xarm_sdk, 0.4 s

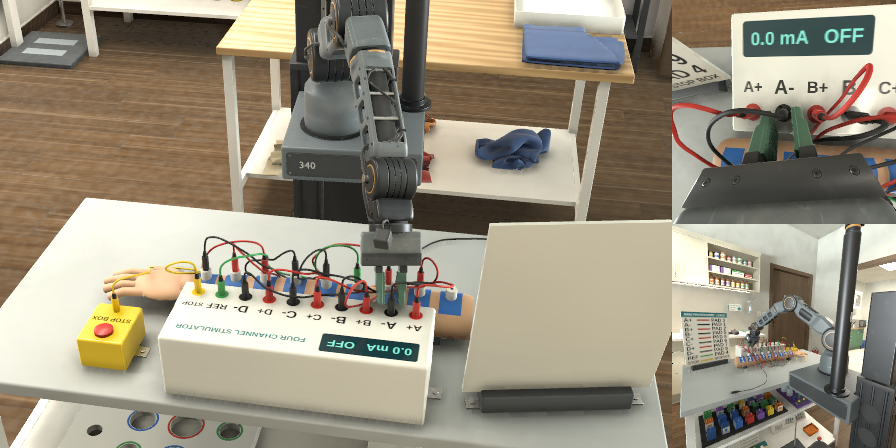R 705 155 141, 54 6 -84, 11 -99 0, 20. Base. Camera 1871 183 1035, -83 -8 -54, -10 99 0
arm.set_servo_cartesian([705.4, 155.0, 140.7, -179.8, -33.1, 6.2])
arm.set_gripper_position(185)
base.move(0.0, 0.0, 0.0)

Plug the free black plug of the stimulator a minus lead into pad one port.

arm.set_servo_cartesian([694.4, 153.8, 159.8, -179.3, -32.0, 5.4])
